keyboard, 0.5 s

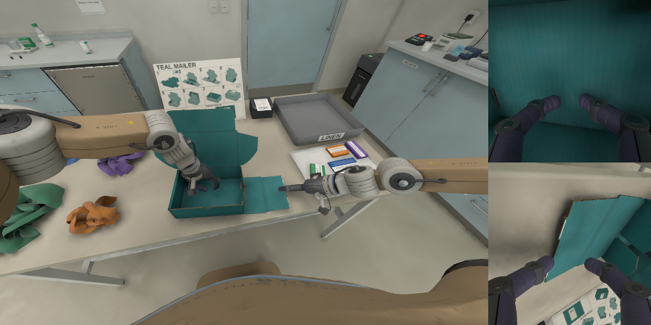R 154 521 306, -64 70 32, -77 -55 -33, 34, tips 0 -26 146, 0 25 147. L -131 537 319, 21 98 7, -97 21 -9, 20, tips 0 18 146, 0 -18 146. Base. Head -10 50. Camera 559, 0 77 64, 100 0 0

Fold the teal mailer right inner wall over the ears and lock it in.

R> a8 f8 s2 L> z3
